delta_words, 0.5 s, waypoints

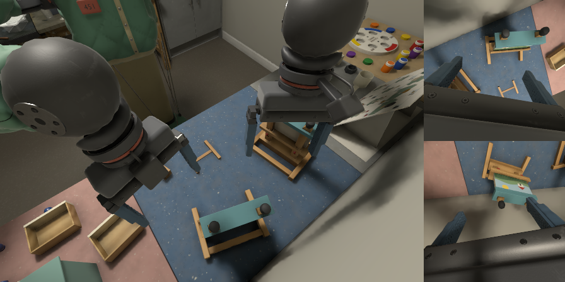R -87 324 117, 25 96 -13, 67 -8 74, 110. L 114 324 194, -5 95 -29, -100 -5 -1, 110. Camera 691, -4 83 55, 100 4 0

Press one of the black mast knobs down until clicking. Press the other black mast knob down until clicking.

R left 2 down 1 near 1 tipaway 0 L left 1 tipaway 0
